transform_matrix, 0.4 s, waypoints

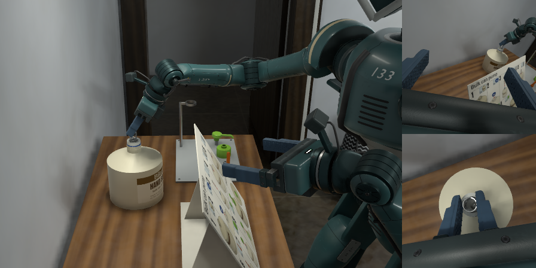R 577 -410 218, 50 -17 -85, -32 -95 1, 20. L 440 195 437, 60 -78 -19, -80 -60 -2, 110. Base. Camera 694 850 821, -22 -87 -44, -97 24 1
right matrix: 0.802 -0.320 0.504 0.577 -0.268 -0.947 -0.175 -0.410 0.533 0.005 -0.846 0.218; gripper: 0.020
left matrix: 0.101 -0.797 0.595 0.440 -0.163 -0.603 -0.781 0.195 0.981 -0.019 -0.191 0.437; gripper: 0.110
base: 0.000 0.000 0.000

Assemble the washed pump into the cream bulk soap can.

right matrix: 0.803 -0.320 0.503 0.576 -0.268 -0.948 -0.175 -0.410 0.533 0.005 -0.846 0.203; gripper: 0.016
left matrix: 0.100 -0.797 0.595 0.440 -0.163 -0.603 -0.781 0.195 0.981 -0.019 -0.191 0.437
